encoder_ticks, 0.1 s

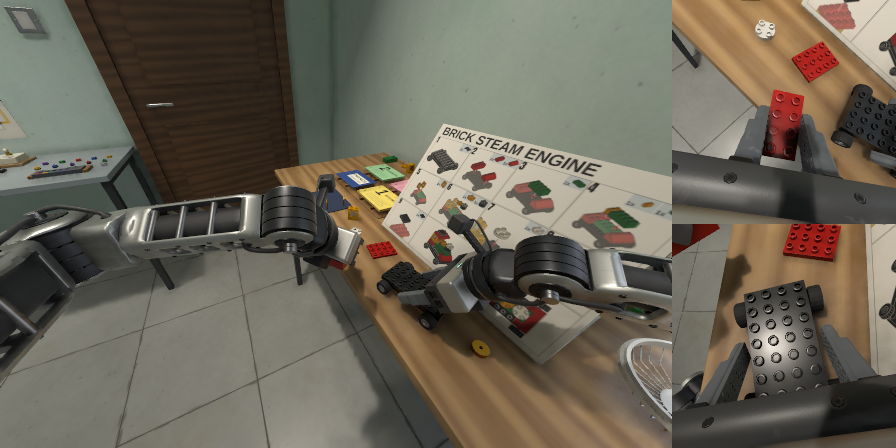R joints 82 60 -93 127 -117 46 28, 437 -115 781, 45 48 -75, 73 -68 0, 73. L joints 78 34 -79 121 -133 78 62, 472 35 827, 60 -27 -75, -41 -91 0, 30. Torso joints 240. Base. Camera 128 10 1131, 82 9 -57, 11 -99 0
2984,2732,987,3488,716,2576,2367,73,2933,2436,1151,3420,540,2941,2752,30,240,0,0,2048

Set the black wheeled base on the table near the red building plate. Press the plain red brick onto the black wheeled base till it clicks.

3026,2730,1001,3490,768,2606,2359,73,2931,2436,1150,3420,538,2940,2752,20,241,0,0,2048
